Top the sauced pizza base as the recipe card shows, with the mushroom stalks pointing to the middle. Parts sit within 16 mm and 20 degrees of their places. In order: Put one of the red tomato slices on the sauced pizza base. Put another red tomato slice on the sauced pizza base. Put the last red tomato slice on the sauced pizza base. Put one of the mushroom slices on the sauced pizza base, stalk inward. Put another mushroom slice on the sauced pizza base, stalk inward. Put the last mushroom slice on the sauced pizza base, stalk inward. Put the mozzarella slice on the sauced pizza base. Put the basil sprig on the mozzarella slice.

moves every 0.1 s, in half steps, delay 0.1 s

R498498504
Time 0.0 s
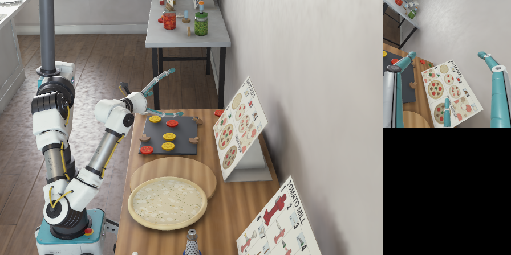C530 R477687646566511574573468440175t500404700i583548700m417548700e395739537

R498498504 B499503500
B495512500
B490524500
B485537500
B481547500
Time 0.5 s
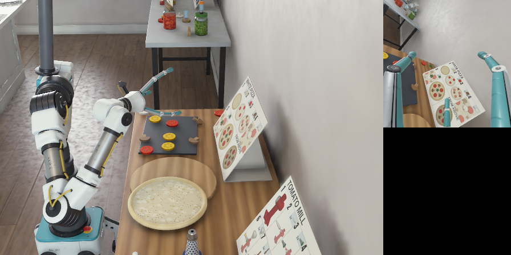C530 R474687651566510575573469440175t500404700i583548700m417548700e393739542

B478554499
B477558499
B475560500
B475559500
R497496501 B476557500
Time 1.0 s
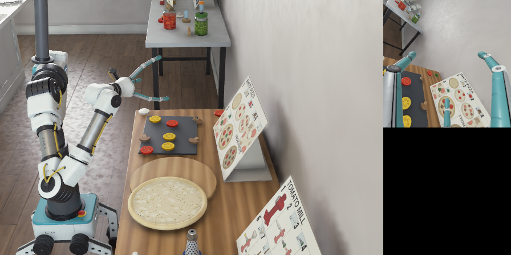C530 R461687682566511574573468440175t500404700i583548700m417548700e382738570

B479552499
R501498498 B482544499
B486534500
B490523500
B495511500
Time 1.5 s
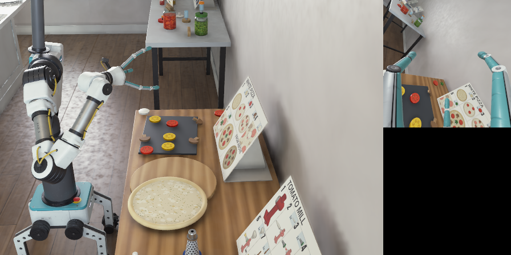C530 R451687706566511574573468440175t500404700i583548700m417548700e369739595

hold
hold
hold
hold
hold
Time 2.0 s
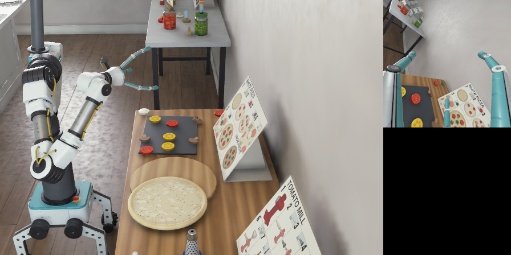C530 R450687705566510574573468439175t500404700i583548700m417548700e367740597

R508504515492506502500t500501500i499499500m501499500 B500500500
R517514518485512508500t500504501i495497502m505497502
R529522522478518511500t500516504i479488506m521488506
R537528524474524515500t500504500i497499500m503499500
R543530525473526517500t500504498i499499497m501499497
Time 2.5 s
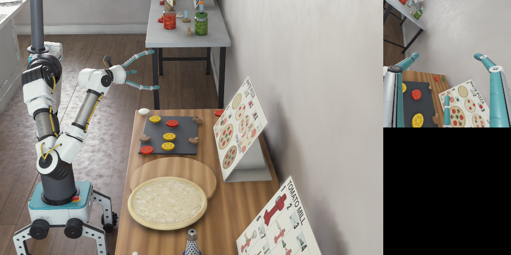C530 R454691708570519568570466437152t500415702i570540704m430540704e374733596

R546530525472528519500
R549532524473526522500t500504499i495497498m505497498
R549532524472526523500t500505500
R549532524472526526500t500505500i496498500m504498500
R549534524472526526500t500507500i495498500m505498500
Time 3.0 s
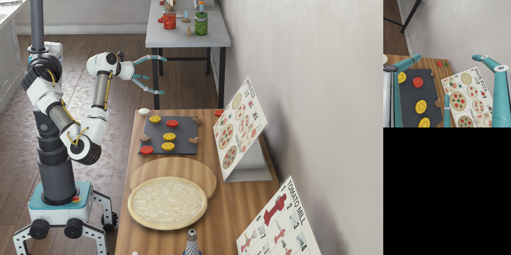C530 R465700711577542548563463432148t500418700i569540699m431540699e401724605

R549534522474526527500i495497500m505497500
R549536522476524528500t500506500i494496500m506496500e579456569
R544532519480522525500t500505500i495497500m505497500e559448550
R537528515483518523500t500505500i495497500m505497500e544444533
R523516508490514515500t500505500e524460515
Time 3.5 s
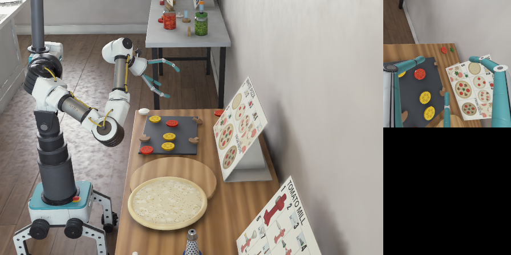C530 R475709714573563526558462428130t500428699i562535699m438535699e421714621

Rt500509501i488493501m512493501
Rt500502500i499500500m501500500
hold
hold
R498498504i502501500m498501500
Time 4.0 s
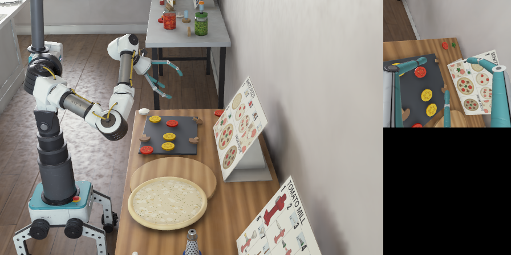C530 R478711714571567520556463426121t500433700i558534699m442534699e425709624

hold
hold
R497496505
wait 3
R496498503
hold
hold
R504500514501508498500t500504500i496498500m504498500e507488504
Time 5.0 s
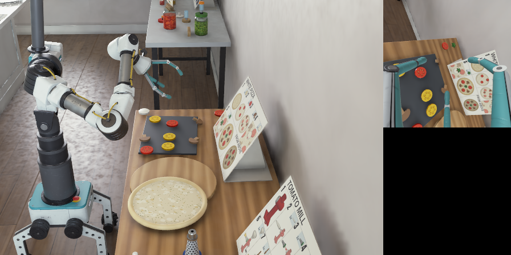C530 R477711714571567521556463426123t500432699i559534700m441534700e425709625

R510506524500516496500t500508501i490494501m510494501e517472514
R511534531501518494500t500502500i499499500m501499500e514470508
R506566526500516496500t500504500i497498500m503498500e503492499
R501596519501512498500t500503499i497498499m503498499
R500608513501508498500t500506500i494497500m506497500
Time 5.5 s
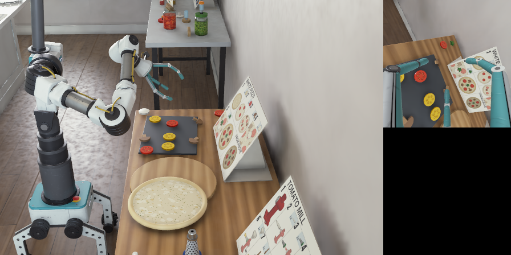C530 R480718718575565514548462421110t500439700i553531700m447531700e427705627

R499612511501506498500t500510500i491495500m509495500
R498606508t500503500i497498500m503498500
R494588506t500513499i484491499m516491499
R494570506500502500500t500502500i498499500m502499500
R495542504t500504500i498499500m502499500
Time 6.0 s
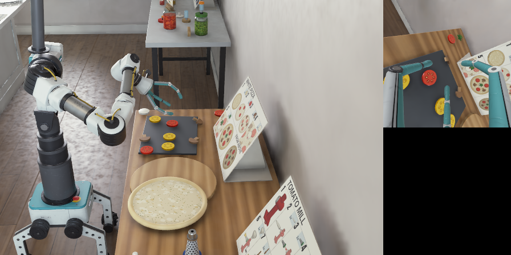C530 R480740719576565511545462419078t500452699i539522699m461522699e424715626

hold
Rt500502500
hold
hold
R502516496
R506536492
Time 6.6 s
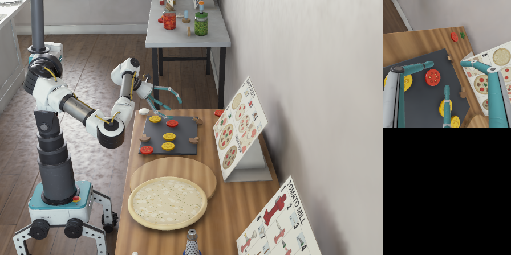C530 R480744720576565511544462419081t500453699i541524699m459524699e423718626

R506550492
R505552496
R500546500
R497538501t500503500i498498500m502499500
R495534502t500508500i493496500m507496500
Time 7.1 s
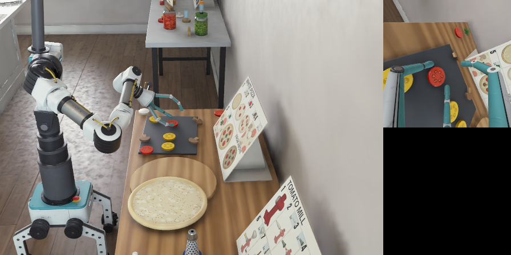C530 R481754718575565510544462419081t500453699i541524699m459524699e419722623

R493528501t500512500i490494500m510494500
R493520501t500512500i490494500m510494500
Rt500502500i497498500m503498500
Ri499500500m501496500
hold
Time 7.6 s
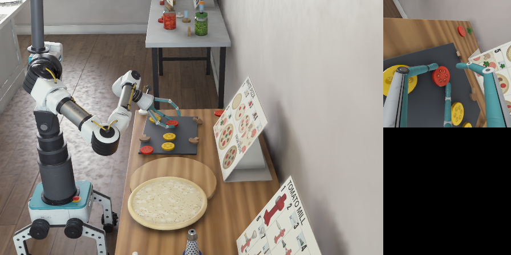C530 R480757719576564511544462418059t500466699i530517700m468522700e417724623

R498498499m500495499
R498486499
R498466499
R497444501t500502500i498498499m504495500
R496426503t500504499m504498500
R496422503
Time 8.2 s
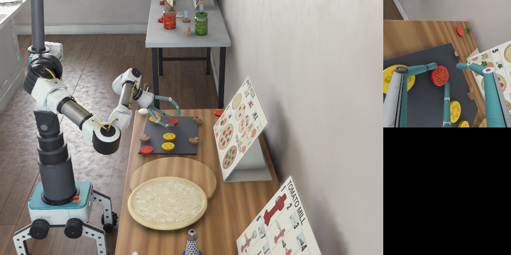C530 R480754718575565511544462419059t500463699i530517699m468518699e419722623

R498442504i499500500
Rm503496499
R499488502t500502500
hold
hold
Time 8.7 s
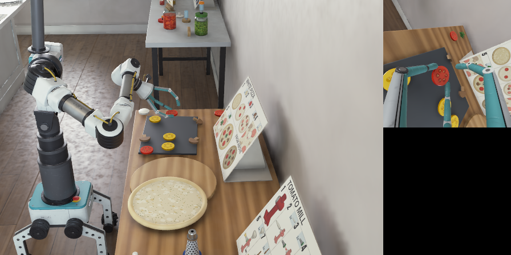C530 R480743718575565511544462419056t500465699i528516699m469519699e422717624

hold
hold
R496496473500504500500
R493492442500510500500
R490486404500516500500
R490484383500520500500
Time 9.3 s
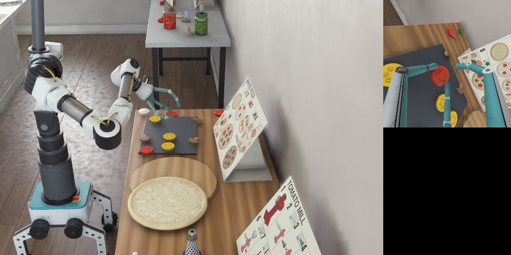C530 R480743712576565508541462417056t500465699i528516699m469518699e420716621

R489482372498522499500
R490482367498522499500
R490484367500522500500
R490486367500522500500
R490488367500522500500
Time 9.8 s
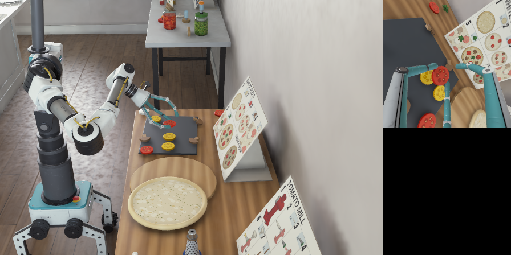C530 R478740684576565497528462412056t500465699i528516699m469518699e406710603

R489488369498522499500
R490488367498524499500
R490492367499524502500
R491494368499524502500
R491494368500522500500
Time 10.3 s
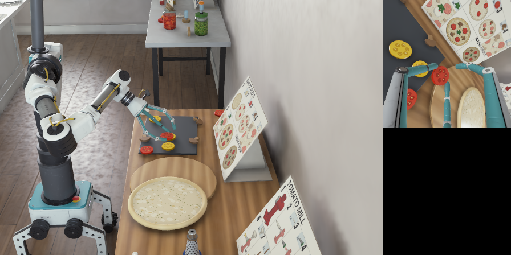C530 R477738654575565484513462409056t500465699i528516699m469518699e385702588

R490496367500522500500
R490496366498522499500
R490496367500522500500
R490498367500522500500
R490496367500522500500
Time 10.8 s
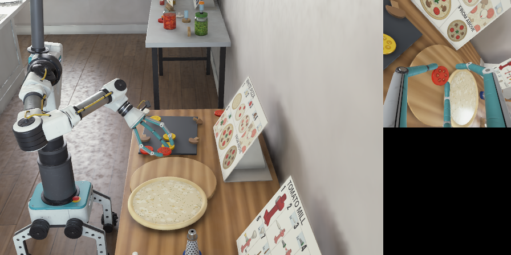C530 R475738625571565472499462408056t500465699i528516699m469518699e365691580

R490498366498522499500
R492498366498522499500
R490500366500522500500
R490498366500522500500
R490498366500524500500
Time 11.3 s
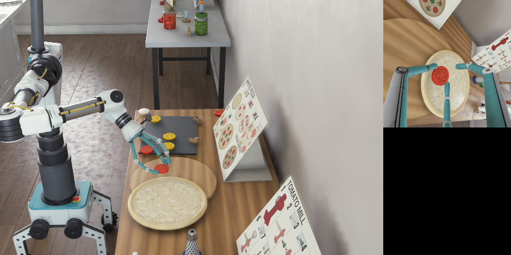C530 R473738595566565461484462409056t500465699i528516699m469518699e350681578

R491500368500522500500
R491500368498522499500
R490500370498522499500
R489500376498522499500
R491500395500518500500e496502500
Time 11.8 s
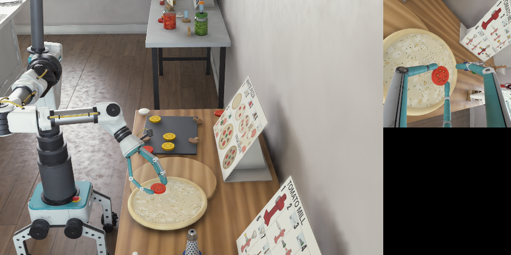C530 R471739566559565451469462413056t500465699i528516699m469518699e344676579

R493500417500514500500e498508499
R495496450
hold
R498496495498502499500
hold
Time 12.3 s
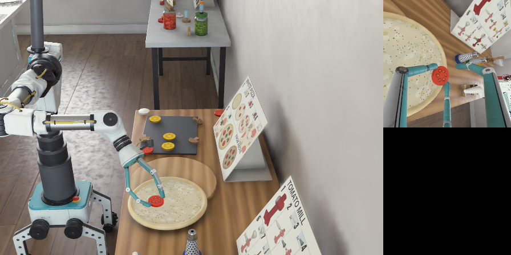C530 R470739552555565447463462415056t500465699i528516699m469518699e343676579

hold
hold
R504520505
R511544506500498500500
R511560506
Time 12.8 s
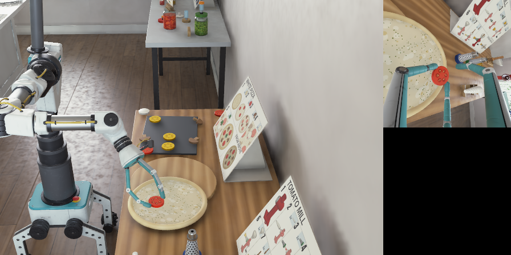C530 R471741552555564446462462416056t500465699i528516699m469518699e343676579

R507560504
R501546503500498500500
R497536501m501498500
R499520502t500501500m500499500
Rt500499500m499500500
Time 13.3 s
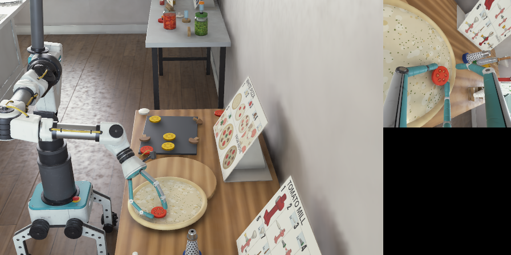C530 R472752552555565447464462415056t500465699i528516699m469518699e347679579

R499494502t500498500i501501500m499501500
R500490500t500497500i502501500m498501500
R501488498t500497500i503502500m498501500
Rt500495500i507504500m495503500
Rt500494500i508504500
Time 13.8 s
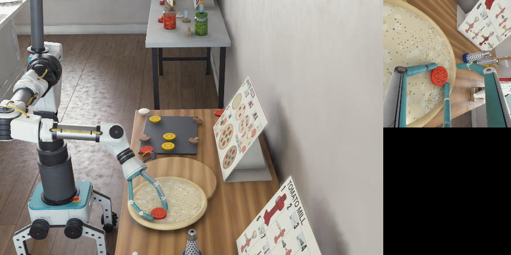C530 R473752552555565447464462415062t500462699i530518699m467520699e347679579

Rm496502500
hold
R498496504i502501501
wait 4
R498480504
R500462509
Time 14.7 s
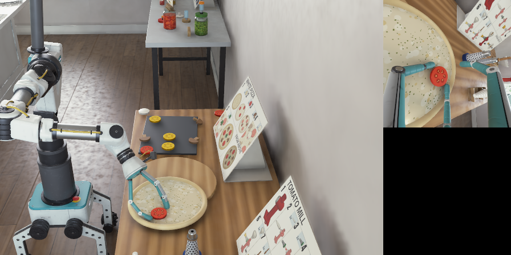C530 R473752552555565447464462415075t500456699i539522700m462522699e347679579

R507438529500496500500
R515428553500492500500t500497501i502501500m498501501
R525432584500486500500
R534448609498482499500t500498500m498501500
R541464626498478499500
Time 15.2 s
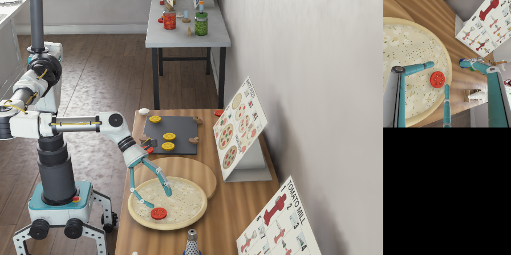C530 R475741559557565449467462414079t500454700i540523700m460523700e347679579

R544478635498478499500
R543486636498478499500
R543492636501478498500
R544494637501476498500
R544496637501476498500
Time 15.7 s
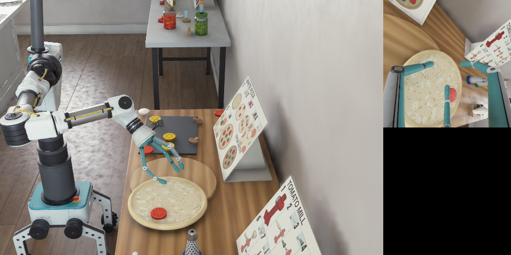C530 R485737587565564459481461410080t500454699i540523700m460523699e357686579

R543496639498476499500
R543496639498478499500e576542518
R543496636498478499500
R543496636499476497500
R543496636499476497500
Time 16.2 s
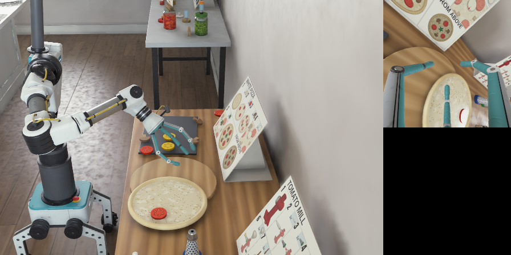C530 R495736616571563470496461408080t500454699i540523700m460523699e373696583

R543498636501476498500
R543498636500478500500
R544498637500478500500
R543496639499478497500
R543496639499476497500
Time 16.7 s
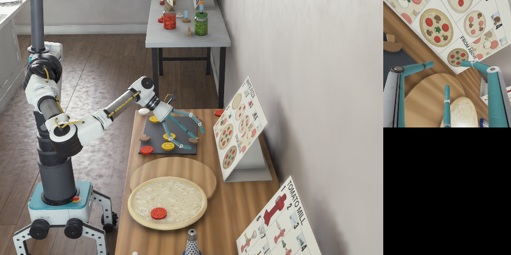C530 R504736646576563482511461409080t500454699i540523700m460523699e392704592

R543498636499476497500
R544498635501476498500
R543500636501476498500
R543500636501476498500
R543502636501476498500
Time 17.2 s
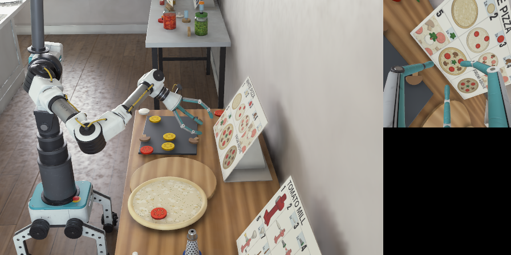C530 R514737675578562495526461412080t500454699i540523700m460523699e409710606

R543504636501478498500
R543506636499478497500
R543508636499476497500
R543510636501476498500
R544514635501476498500
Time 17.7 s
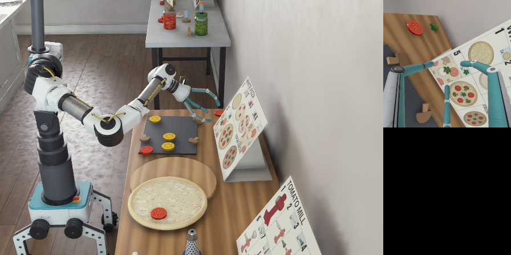C530 R524738705578562508540460417080t500454699i540523700m460523699e423713624

R544518635501478498500
R542524634501478498500
R540530628501478498500
R538536620501478498500
R532540601499482497500
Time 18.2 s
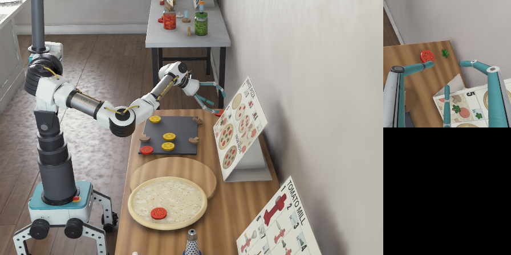C530 R532742731576561520552461424080t500454699i540523700m460523699e432715643

R524538579499486497500
R511524547
R504512522501496498500
hold
hold
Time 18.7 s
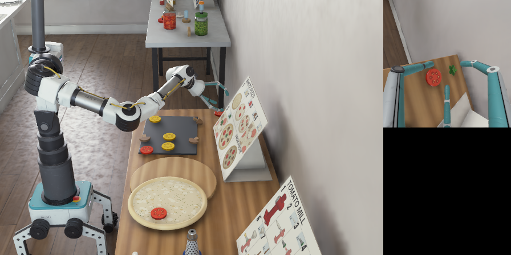C530 R538750749574561528559460430080t500454699i540523700m460523699e435717654

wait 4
R497498501
hold
hold
R502516496
R504534493
R504546493
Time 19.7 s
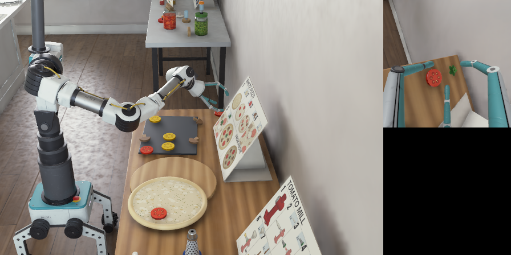C530 R538750749575560528559460430080t500454699i540523700m460523699e435717654

R502542496t500503500i497499500m502498500
R498536499t500508500i493496500m507496500
R493532501t500512500i490494500m510494500
R493522501t500512500i490494500m510494500
R496512500t500502500i497498500m503498500
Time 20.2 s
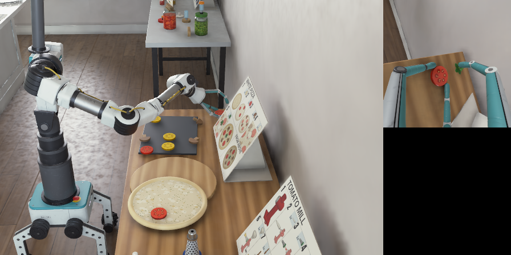C530 R539759748575560528559460430064t500462699i534519700m466520699e433721654

Rt500499500i500500499m501496499
R499508497
R499498497
R499486497
R498464499
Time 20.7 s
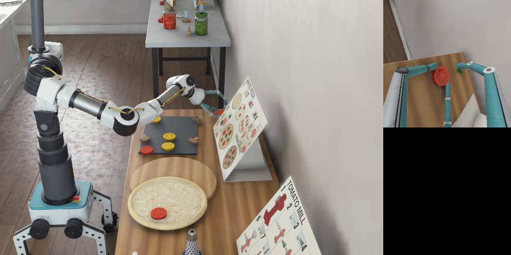C530 R538760748575560529559460430059t500465699i530517699m468521699e433721653

R497442501t500502500i498499500m504496500e506482501
R496424503t500504499m504498500
R496424503i498499500
R497442501
Rt500502500m503496499
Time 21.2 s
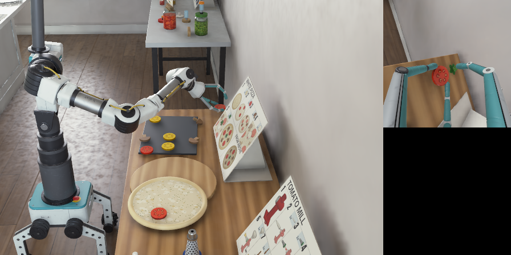C530 R538749748574560528559460430057t500465699i529516699m468519699e434717653

hold
hold
hold
R486490472500504500500
R472486442500510500500
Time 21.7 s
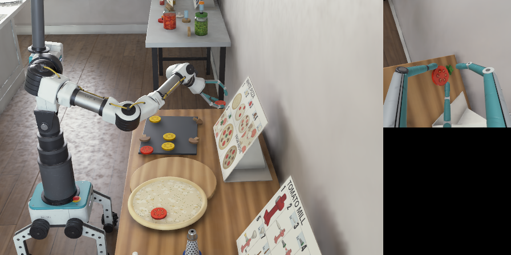C530 R538746748574560528559460430057t500464699i528516699m469518699e435715653

R458480405500514500500
R450478387500516500500
R446476376500516500500
R446478373500518500500
R448478372500518500500
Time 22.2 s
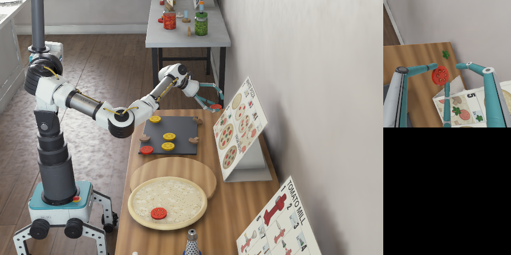C530 R531742728577560522552460425057t500465699i528516699m469518699e430715637

R448480372499518502500
R451482372499518502500
R452486370499518502500
R455488369499518502500
R457490368500518500500
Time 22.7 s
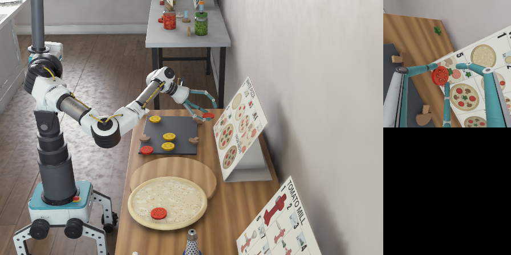C530 R521739700579560512542460419057t500465699i528516699m469518699e418713617

R457492368500518500500
R460494367498518499500
R463494366497518501500
R463496366499518502500t500503500i499499500m502497500
R465496366499520502500
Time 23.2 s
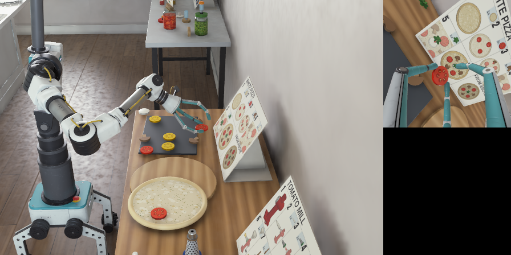C530 R512738671580560501531460414056t500465699i528516699m469518699e402708599

R466496364500520500500
R468498365500518500500
R468498365500518500500
R471496364500518500500
R473496365498518499500
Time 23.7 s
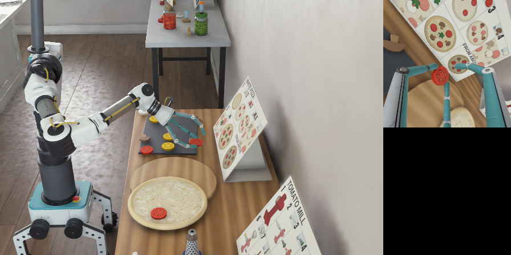C530 R506738641579560491520460410055t500466699i528516699m469518699e383701587

R475496364500518500500
R478498363499518502500
R481498363499518502500m504498499
R483500362500518500500
R485504363498518499500
